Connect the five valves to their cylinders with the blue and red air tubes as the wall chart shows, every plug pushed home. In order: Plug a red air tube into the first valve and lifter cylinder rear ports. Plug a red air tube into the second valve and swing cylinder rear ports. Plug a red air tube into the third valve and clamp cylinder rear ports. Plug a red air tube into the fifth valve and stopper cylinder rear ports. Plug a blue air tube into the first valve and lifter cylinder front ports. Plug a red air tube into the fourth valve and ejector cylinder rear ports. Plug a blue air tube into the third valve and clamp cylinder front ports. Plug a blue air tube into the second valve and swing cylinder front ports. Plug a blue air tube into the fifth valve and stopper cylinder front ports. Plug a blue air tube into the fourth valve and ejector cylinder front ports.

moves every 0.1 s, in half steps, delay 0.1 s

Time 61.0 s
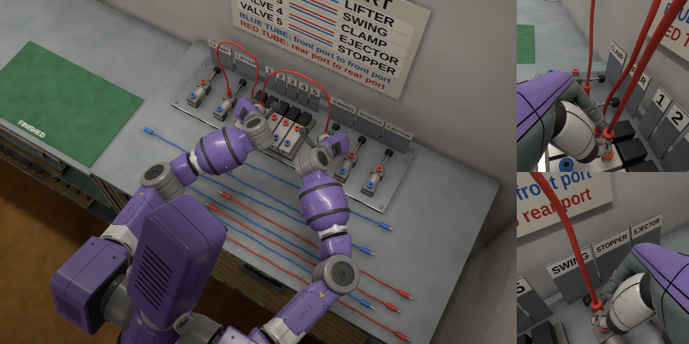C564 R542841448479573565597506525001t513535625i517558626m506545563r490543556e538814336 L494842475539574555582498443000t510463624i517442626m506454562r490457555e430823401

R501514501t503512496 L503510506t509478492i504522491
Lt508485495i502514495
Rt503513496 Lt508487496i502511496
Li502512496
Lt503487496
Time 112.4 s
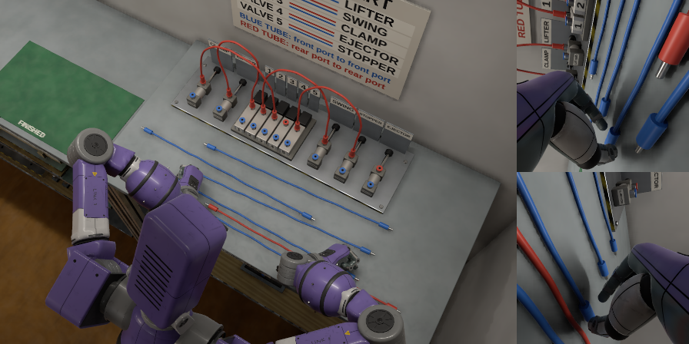C564 R555864353562571467552494585011t514528625i515566626m507543574r490540566e558793299 L433866424442571540448505415010t515471624i515435625m507457574r490460566e390789409

R503510503 Le507502502
R501512504 Lt505501501
R501520501500500500500
R501516501 Lt506502501i500501500
Rt504500500 Lt507502501
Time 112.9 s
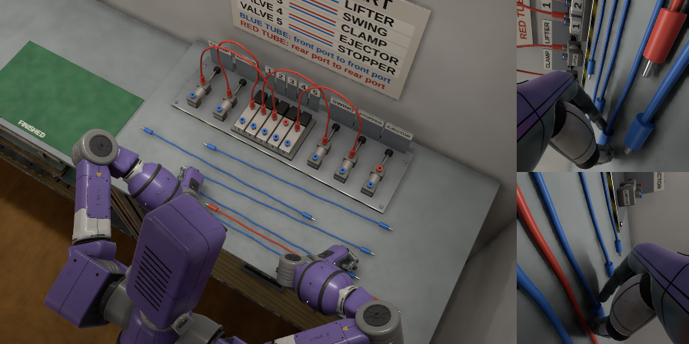C564 R555867353564570468551493586011t511528624i515565626m507543574r490540566e558794302 L433867424442570541448507415009t511470624i515434625m507457574r490460566e392790409

R501508499t506501500i500499500 Lt508502501i500502500
Lt509503501
Rt506504500i501496500 Lt507499501i501504500
Rt505506500i501494500 Lt505496501i501506500
Ri501493500 Lt504495501i501506500
Rt504506500i501492499 Lt504494500i501508500
Rt504506500i502490499 Lt504492499i501509499
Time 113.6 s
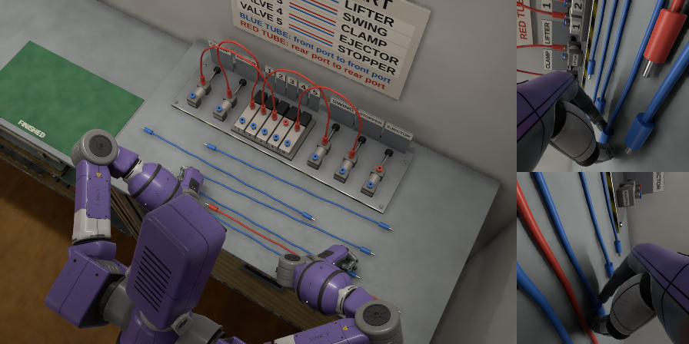C564 R555867353564570468551492586007t511531624i515564627m507543574r490540566e558795302 L433867424442570541448507415007t511469625i515436626m507457574r490460566e392790409

Ri501490499 Lt504492499i502510499
Rt503506500i501490499 Li502511499
Rt503502499 Lt503494498i502512496
Rt504510497i503484495m500500499r500500499 Lt504486495i504520493m500500498r500500498
Rt505519493i505475490m500500497r500500497 Lt505477490i505528487m500500497r500500497
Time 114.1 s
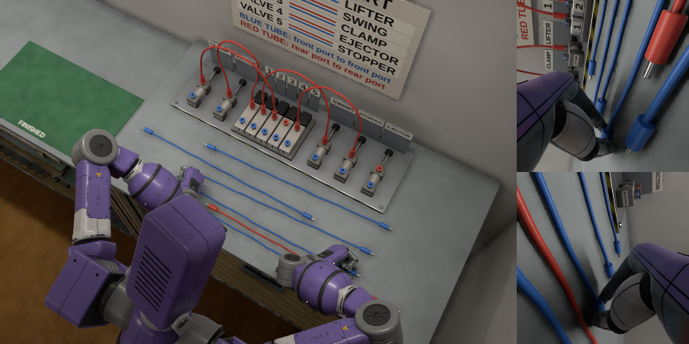C564 R555867353564570468551492586001t512535625i515561628m507543574r490540566e558794303 L433867424442570542448508415001t512464625i515439628m507457574r490460566e392790409

R501508496t505525490i506470486 L497506500t505476490i506530487m500500497
R499498496500502506500t505524490m500500497r500500497 L499498499494498497500m500500497r500500497
R497486497503502509500t505524490i506471487m500500497r500500497 L500486497493498493500m500500497r500500497
R497474500507506513500m500500497 L500474497492492489500m500500497
R499466501511512517500t504518494i504479492m500500497r500500497 L501466499490486484500t503483494i504522492m500500497r500500497
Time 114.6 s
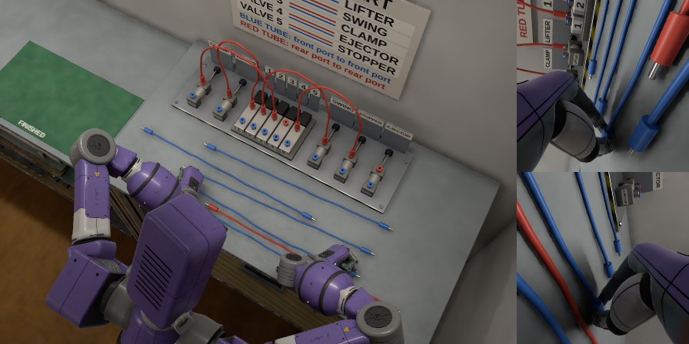C564 R555866353562572468552493585000t513536624i516558626m507543570r490540562e558794301 L433866424444572540449507414000t513463624i515441627m507456569r490460561e390790409

R501464501512518521500t503512496i502486495m500500497r500501497 L501464501489480480500t503489497i503515495m500500497e466480491
R503462503515522521500t503513496m500500497 L503460503488476476500m500500497r500499497e466478488
R501460501517520523500m500500497r500501498 L503460503489476472500m500500497
R500458500521516524500t504514496m500500497r500501498 L500458503489480469500
R500456500524510527500e504488435 L499456501488488467500t503486496i501514495m500499498r500499499
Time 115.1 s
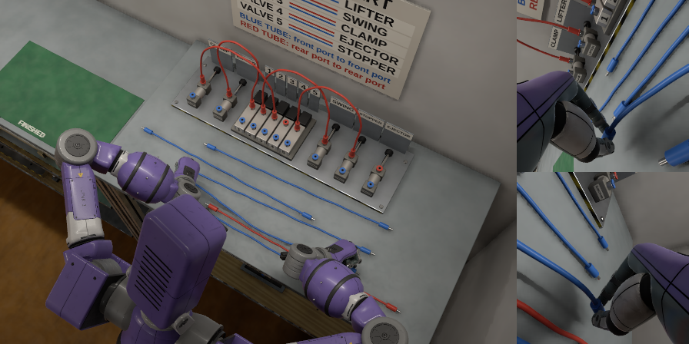C564 R554857354543585470565493575001t512535624i516558626m507544565r490541558e559791292 L434857424453585523466507406001t513465625i517442627m507456565r490459557e381785406

R501456501525504529500 L500456500488496464500
R501456507525500529500m500501499r499501499 L504458504488500464500e423520472
R501462513525500529500 L505462511488500464500r499499499
R501466524526500530500 L508464523486500463500
R502468531528500529500 L511466528488500462500
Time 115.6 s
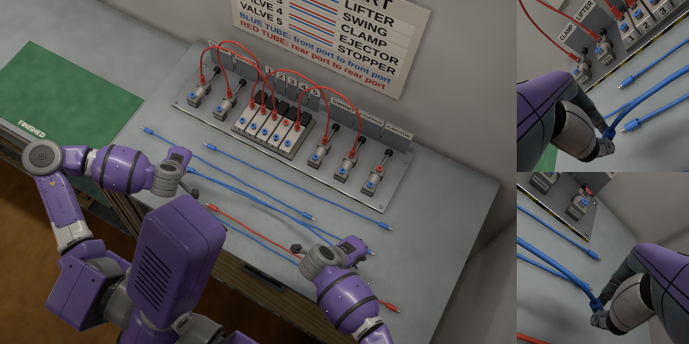C564 R553846356519598489570494571001t514535625i516558626m507544563r490543556e559790275 L436846424481598511472506404001t513465625i516442626m507455563r490458556e363787400

R501470538526500527500 L515470533489500463500
R498472544525500529500 L519474534489500463500
R492476555526500530500 L523478539488500462500
R482480562528502529500 L526480539488498462500
R465484570525504526500t501515495e502488537 L529484536489496466500t503483494i503516494
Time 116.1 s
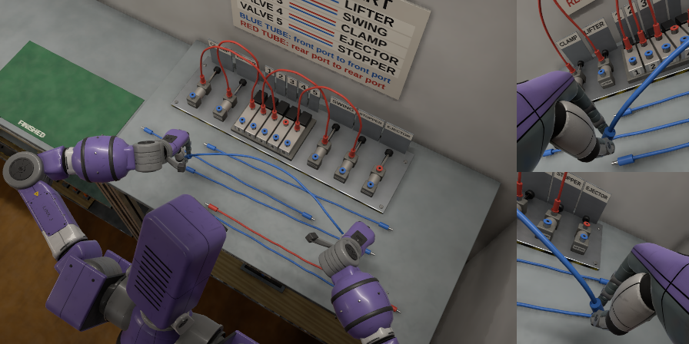C564 R552839367493599513571496570001t514535625i516558626m507545563r489543555e559792271 L441839432515599500474504404001t513465625i516442626m507455563r489457556e353791394

R451486576522506523500t502517494i503484494 L531486532492494469500t502486495i502514495
R441488577521506522500t501515495i502486495 L531490526492494472500
R437494572518508519500t502517494i503484494 L527492519495494474500
R429494571518508516500t502519493i503481493 L527494516495494477500
R428494569517508514500t503521492i504479492e493494573 L525496515496494479500
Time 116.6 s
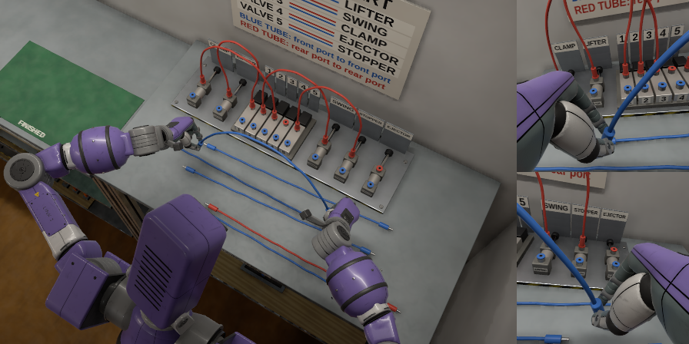C564 R539835387474591532575498566001t513535624i516558626m507545563r489543555e559789284 L450835440540591493479502402001t513465625i516442626m507455563r489457556e353793395

R427496568517506514500t504523491i505476490e487492576 L525498512495494480500
R425498567515506513500t504525490i504474489 L524498507495494480500
R424500565514508512500t506526490i503473488 L523498506496494482500
R423498564514508512500 L523498506496494482500
R421498565515506513500e470510582 L523498506498494480500e506500503
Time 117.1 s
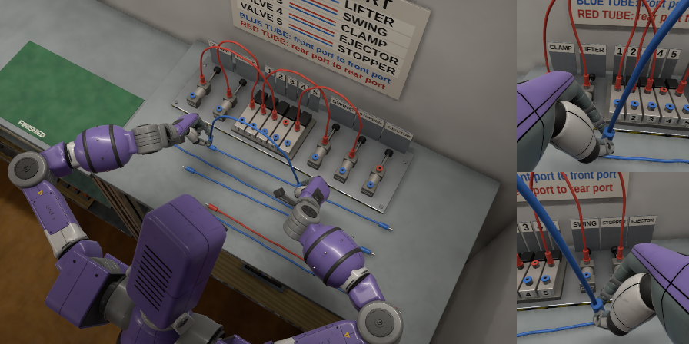C564 R519834405467582546580499560000t511536624i516558627m507545563r489543555e556789305 L457834442556582492485501401001t513465624i516442626m507455563r489457556e355794396

R425498561515506513500e469510574 L521500505498494480500
R425500558514506512500t505522491i504476490e463514574 L520500503497494483500e503502503
R430500554513506510500t506524490i505474489e462518567 L520500503496494484500e504506504
R447500546508506506500t505518494i503481493e465512556 L517498506499494490500
R468498533504506501500t505515495i501483494e472506541 L514498506501494496500
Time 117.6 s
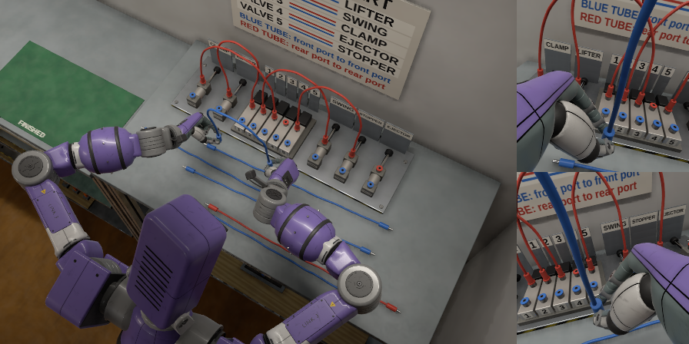C564 R499834422461572557583501556000t512536624i518558627m507545563r489543555e547792325 L463833443569572493490500400001t513465624i516442626m507455563r489457556e356795397

R484498518t505513496i502485495e484500521
hold
hold
R501506499500500500500
hold
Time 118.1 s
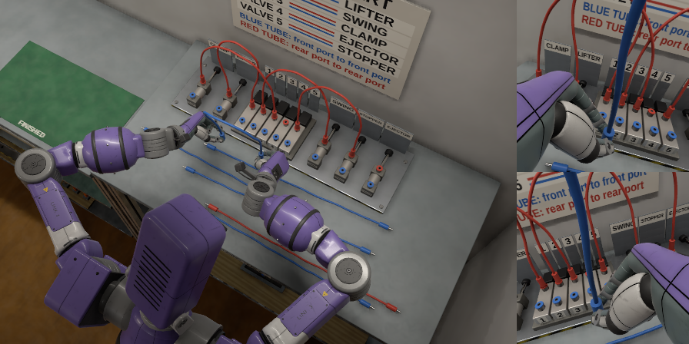C564 R495833426462571559584500554001t514536624i516559627m507545563r489543555e544793330 L465833444570571495493500400001t513465624i516442626m507455563r489457556e358795398

hold
hold
hold
hold
L500502500
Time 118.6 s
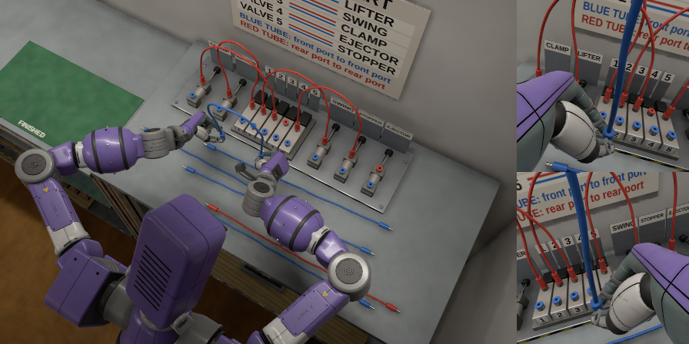C564 R495833426462571560584500554001t514536625i516559627m507545563r489543555e544793330 L465833444570571495493501400001t513465624i516442626m507455563r489457556e358795398

hold
hold
hold
hold
hold
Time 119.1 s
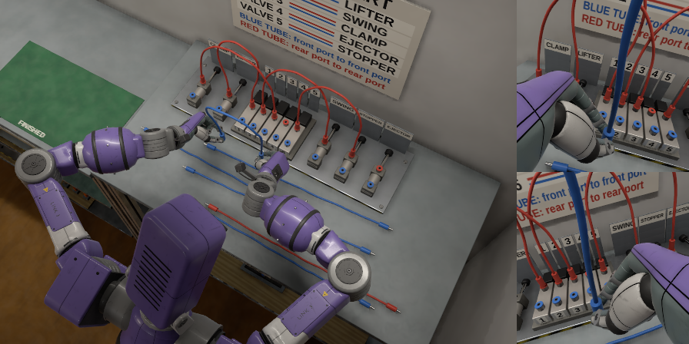C564 R495833426462571560584500554001t514536625i516559627m507545563r489543555e544793330 L465833444570571495493501400001t513465624i516442626m507455563r489457556e358795398

hold
hold
Rt502513496
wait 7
R496502513 L498502510499498501500
R490504527497502500500 L497504523499494501500
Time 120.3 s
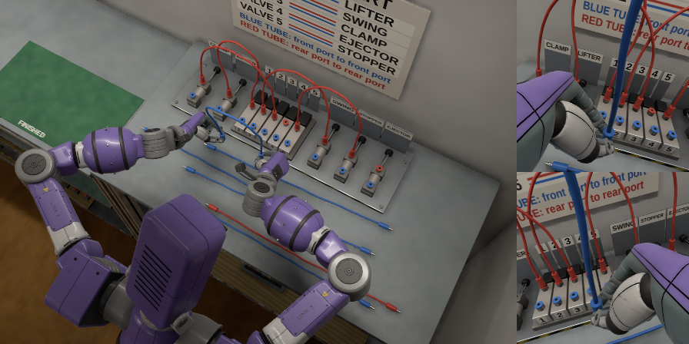C564 R495833426462571560584500554001t514535625i516559627m507545563r489543555e544793330 L465833444570571495493501400001t513465624i516442626m507455563r489457556e358795398

R482506545 L492506538499490501500
R479508556497502500500 L491506548499488501500
R476508565496502499500t501514495e448504553 L491508556497486503500
R475508569496504499500t501516494i502483494e443502553 L490508559497484503500
R475508569496504499500t502519493i503480493e438504551 L490508559497484503500
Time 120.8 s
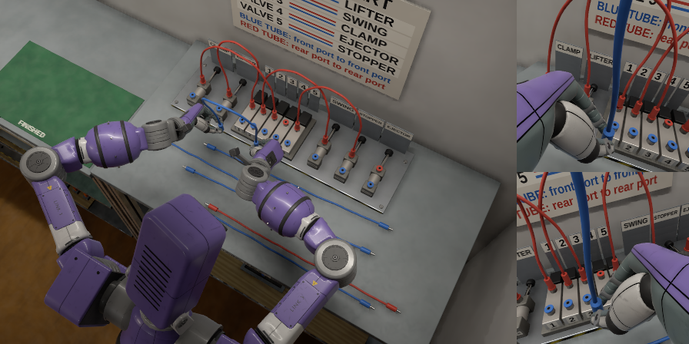C564 R491835438463572558585501552001t514536625i516559627m507545563r489543555e535794339 L464835454570572500501499400001t513465624i516442626m507455563r489457556e361795400

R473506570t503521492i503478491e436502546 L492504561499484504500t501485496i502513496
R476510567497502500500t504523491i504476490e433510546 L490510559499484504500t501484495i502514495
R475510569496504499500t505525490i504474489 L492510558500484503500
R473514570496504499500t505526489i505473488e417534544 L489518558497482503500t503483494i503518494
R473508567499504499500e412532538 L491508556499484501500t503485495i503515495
